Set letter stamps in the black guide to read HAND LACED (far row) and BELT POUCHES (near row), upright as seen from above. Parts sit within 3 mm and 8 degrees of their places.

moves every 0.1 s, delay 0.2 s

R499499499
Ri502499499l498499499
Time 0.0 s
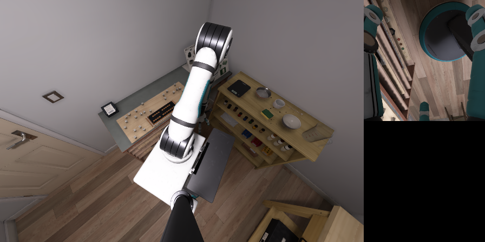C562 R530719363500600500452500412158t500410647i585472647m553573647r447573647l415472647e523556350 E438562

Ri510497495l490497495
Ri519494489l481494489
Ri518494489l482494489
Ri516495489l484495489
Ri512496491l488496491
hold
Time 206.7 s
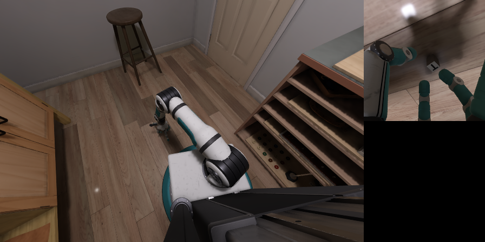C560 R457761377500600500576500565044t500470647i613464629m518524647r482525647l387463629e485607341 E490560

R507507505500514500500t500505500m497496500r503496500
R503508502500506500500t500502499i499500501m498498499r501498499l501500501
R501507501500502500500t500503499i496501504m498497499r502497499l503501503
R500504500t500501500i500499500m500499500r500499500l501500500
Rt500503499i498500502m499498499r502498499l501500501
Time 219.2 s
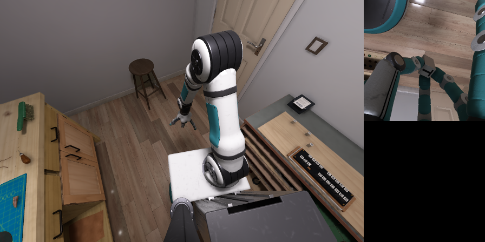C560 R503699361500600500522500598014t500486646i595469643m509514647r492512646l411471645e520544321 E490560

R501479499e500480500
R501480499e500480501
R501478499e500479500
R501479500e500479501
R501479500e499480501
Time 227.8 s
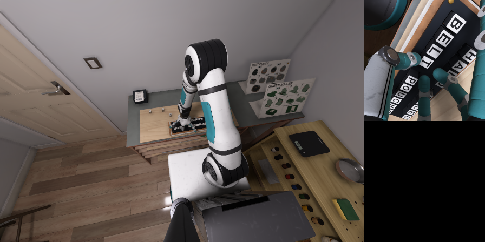C560 R504710362500600500519500598028t500478646i601467639m513519646r488517646l402468640e516553330 E490560

R536478494500511500500t500493500m505506500r495507500l493498495
R546481493500514500500t500490500i503499497m506508500r494509500l494498496
R552483492500516500500t500489500m507509500r493510500l495498496
R554485492500517500500t500492500i501500499m505507500
R554488492500517499500t500495500
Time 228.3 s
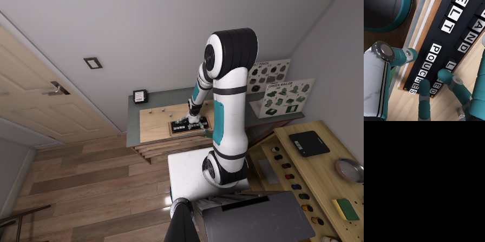C560 R521698359499600500538500592046t500469646i612464630m518525646r482525646l389464631e528543321 E490560

R554490492500517499500
R555492491500517499500
R555493491500517499500
R554494492500517500500
R554496492499517500500
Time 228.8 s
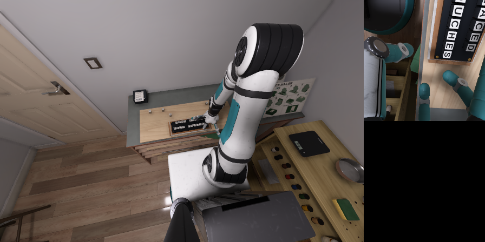C560 R549693355499600500565500576059t500462646i613464629m522530646r478530646l387463629e543537315 E490560

R553498492499517499500
R549498493500516499500
R542499494500513499500
R530499495500509499500
R518499497500506499500
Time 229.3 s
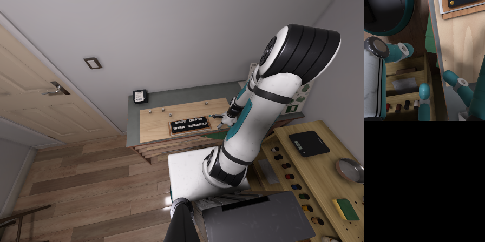C560 R576691351499600500585501553060t500462646i613464629m522530646r478531646l387463629e556537310 E490560

R508500498
R502500499
hold
hold
hold
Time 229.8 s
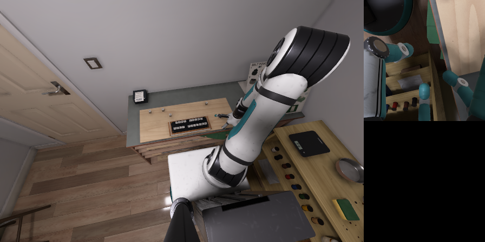C560 R583691350499600500588500547060t500462646i613464629m522530646r478531646l387463629e561538310 E490560

hold
hold
R499500499
hold
hold
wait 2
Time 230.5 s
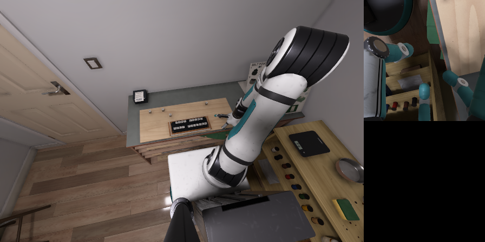C560 R582692350500600500588500547060t500462646i613464629m522530646r478531646l387463629e561538310 E490560

hold
hold
hold
hold
hold
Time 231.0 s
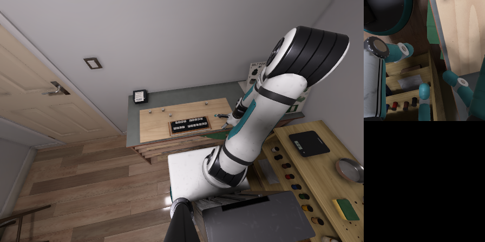C560 R582692350500600500588500547060t500462646i613464629m522530646r478531646l387463629e561538310 E490560

hold
hold
hold
hold
hold
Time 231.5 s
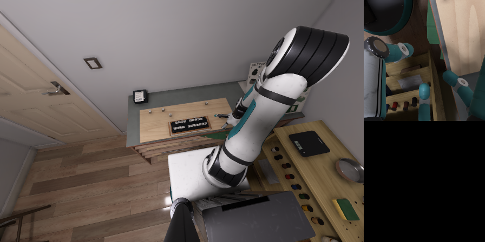C560 R582692350500600500588500547060t500462646i613464629m522530646r478531646l387463629e561538310 E490560

done
